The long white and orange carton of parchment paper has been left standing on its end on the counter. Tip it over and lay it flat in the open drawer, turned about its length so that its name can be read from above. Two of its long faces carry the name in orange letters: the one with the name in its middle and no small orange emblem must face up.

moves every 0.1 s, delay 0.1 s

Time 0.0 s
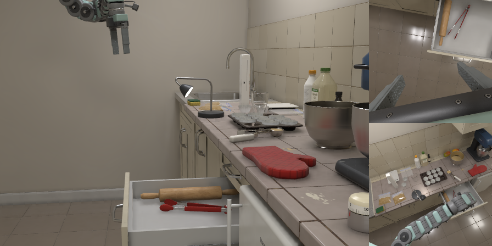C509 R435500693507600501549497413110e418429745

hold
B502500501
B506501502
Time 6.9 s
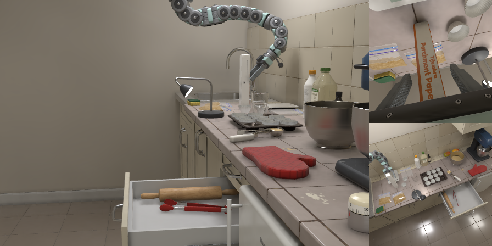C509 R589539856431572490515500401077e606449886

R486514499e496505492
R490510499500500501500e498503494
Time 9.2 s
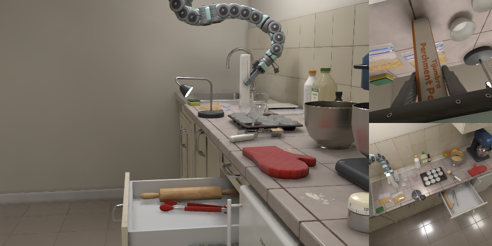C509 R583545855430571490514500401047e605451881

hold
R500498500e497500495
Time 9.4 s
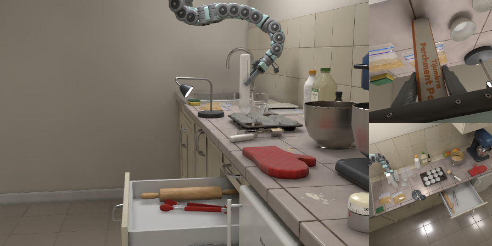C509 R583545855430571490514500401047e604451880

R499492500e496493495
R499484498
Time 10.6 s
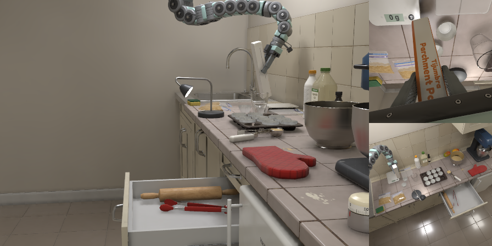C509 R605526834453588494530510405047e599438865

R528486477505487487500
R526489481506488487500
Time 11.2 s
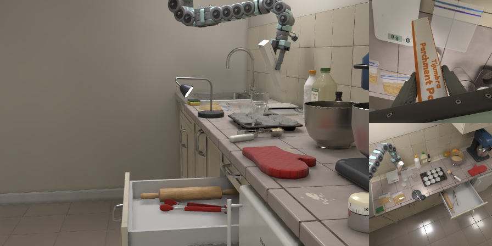C509 R619523823479598501553512416047e592441856

R509511495511496485500e471510468
R511509495510496484500e471517471
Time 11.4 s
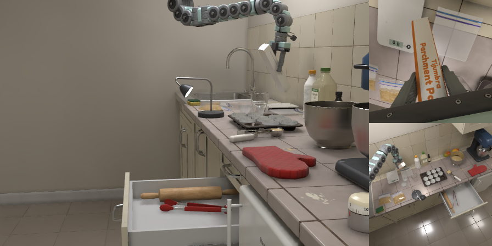C509 R621525823489599509557513419047e587441849

R508507491508496484500e469522474
R508503489507496483500e469527477
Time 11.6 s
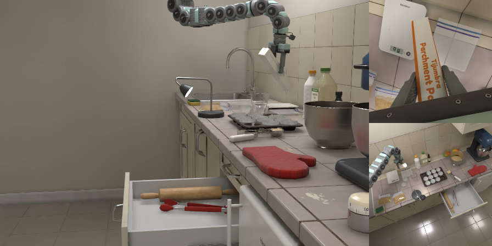C509 R623527821500599515560512421047e581444844

R506499485505495482500e468528479
R505497484504495482500e469527483
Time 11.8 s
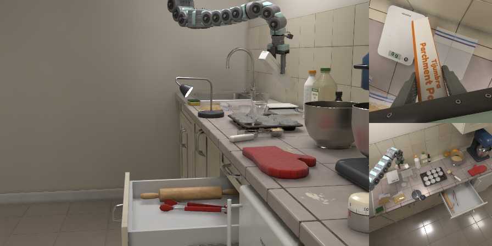C509 R625528819511597520564508424047e575449839

R503495486503497482500e468530485
R501494489503499482500
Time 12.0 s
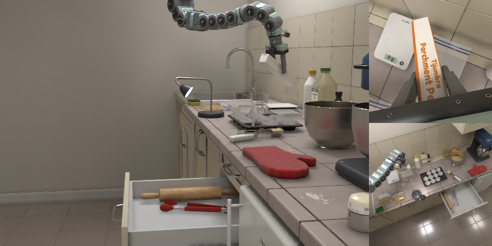C509 R626527815523595523568501426047e569454835

R498493493504501482500
R498491496504503482500
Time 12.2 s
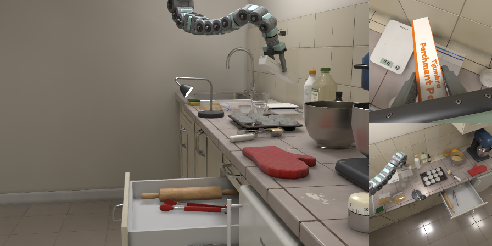C509 R626525813535590525568494427047e562461832

R495489501504503482500
R492488509505501482500
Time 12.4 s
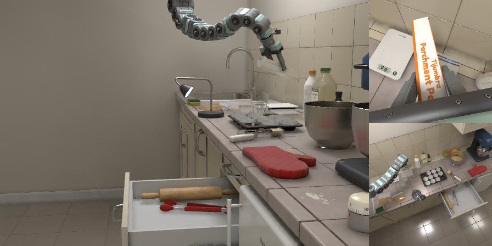C509 R625523812547584526565487425047e554469831

R485484520504498483500
R479483529504495484500
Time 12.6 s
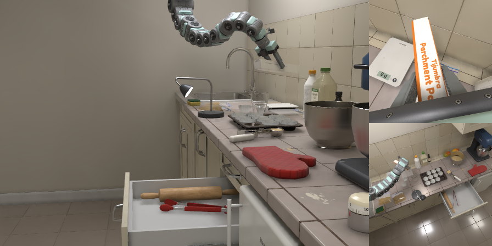C509 R623521815557577529562482424047e547477832

R481486529503494487500
R487490521503495491500e478519504
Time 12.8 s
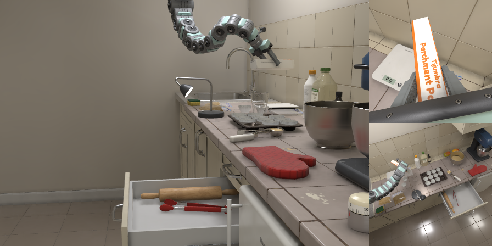C509 R618517821565569532562476426047e540485836

R494494512e486509499
R498499504501498499500
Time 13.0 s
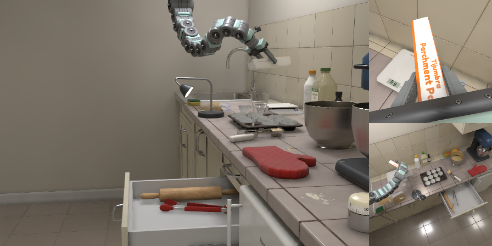C509 R615515825567565535563473427047e535489837

hold
R500499500
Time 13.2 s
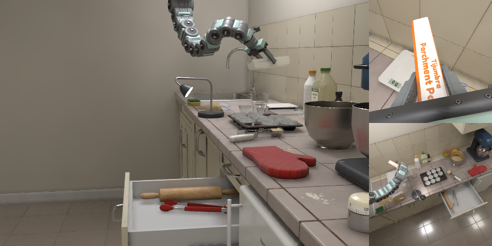C509 R615515826567565536564473428047e533490837

hold
B499499500
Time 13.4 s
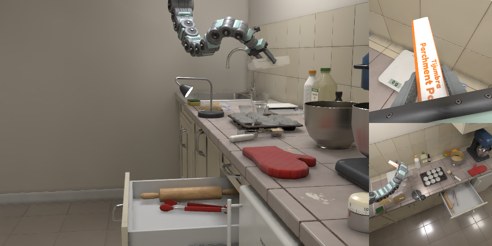C509 R615515826567565536564474428047e534490836

B496496499
B492493498
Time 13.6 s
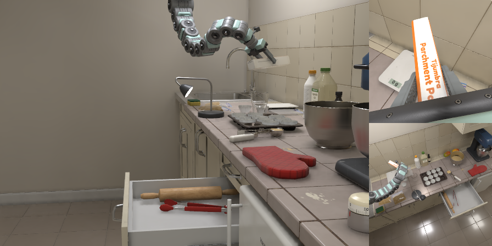C509 R615515825567565536564474428047e534490836

B488489498
B485486497
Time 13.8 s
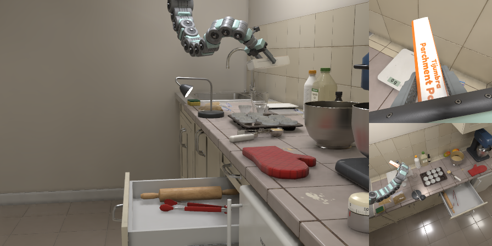C509 R614515822567565536564474428047e533490834

B481482496
B478479496
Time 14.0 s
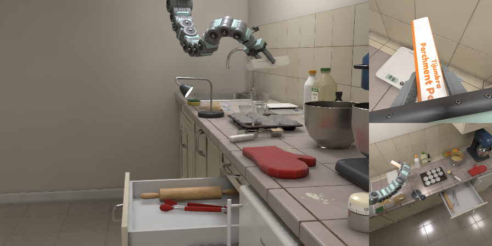C509 R612515817567565535563474427047e531490830

B474476496
B471473495
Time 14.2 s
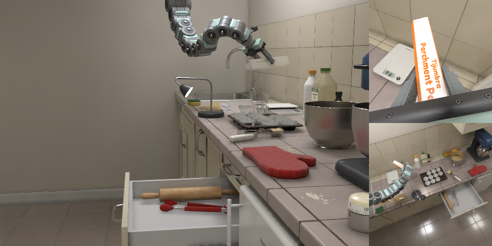C509 R609515809568565535563474427047e529490823

B467470493
B464467493
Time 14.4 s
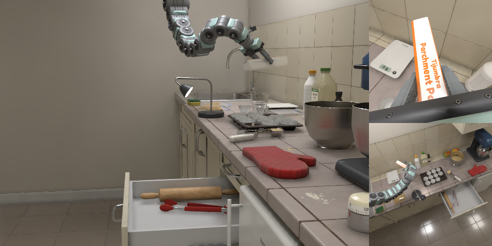C509 R605515799568565534562474426047e525490814

B462464493
B460462492
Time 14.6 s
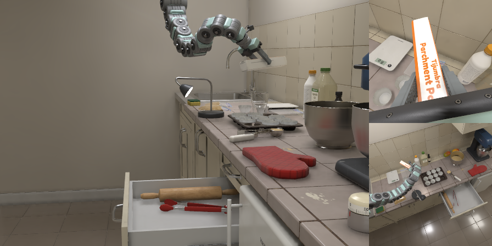C509 R601515787568565533561474426047e521490803

B457460492
B454458492
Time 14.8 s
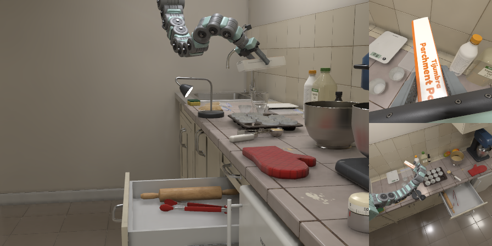C509 R595515773569565533560474425047e516490791

B453457491
B451455490
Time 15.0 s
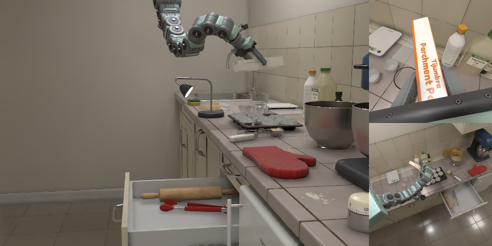C509 R589515758569565532560474424047e510490778

B449453490
B448452490
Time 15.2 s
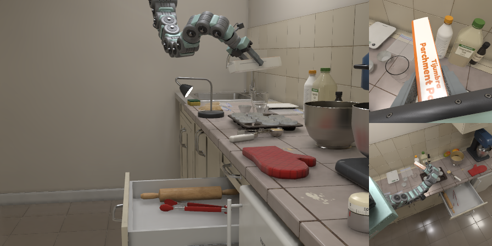C509 R582515742570565531558474423047e504490763

B448452490
B447451490
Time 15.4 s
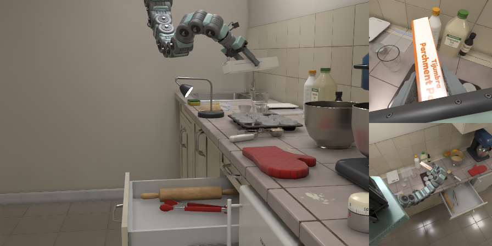C509 R575515726570565530557474422047e497490748

B446450490
B446450490
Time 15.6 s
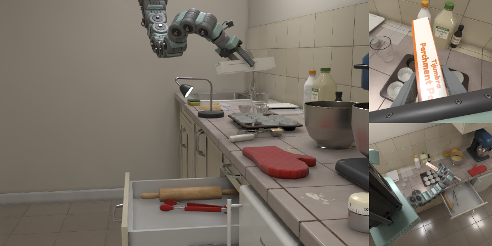C509 R567515709571565528556474421047e489490732

B447451490
B447451490
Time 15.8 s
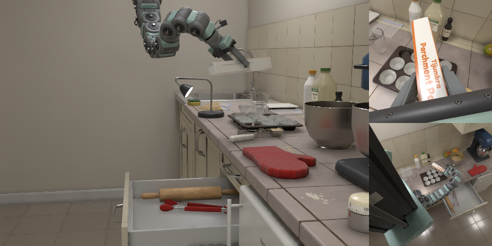C509 R559515692571565527555474421047e481490716

B447451490
B448452490
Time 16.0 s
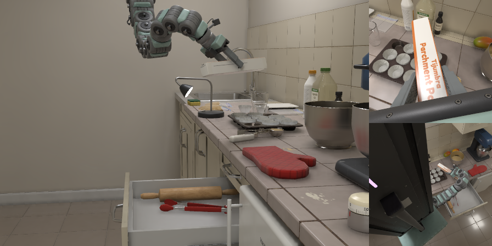C509 R551515675571565526553474420047e473490701

B450454490
B452455491
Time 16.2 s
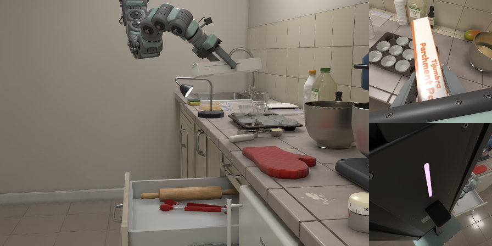C509 R542515659572565525552474419047e465490686

B453457491
B455458492
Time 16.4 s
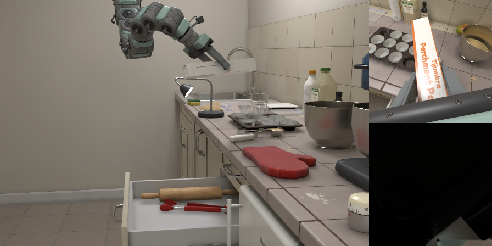C509 R534515644572565524551474418047e458490672

B457460492
B460463492
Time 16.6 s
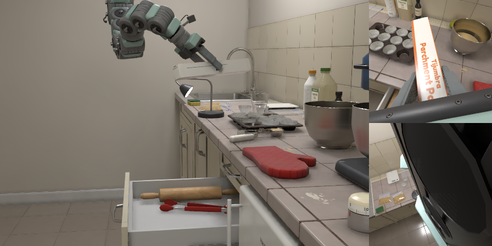C509 R527515630572565523550474418047e450490659

B462465493
B465468493
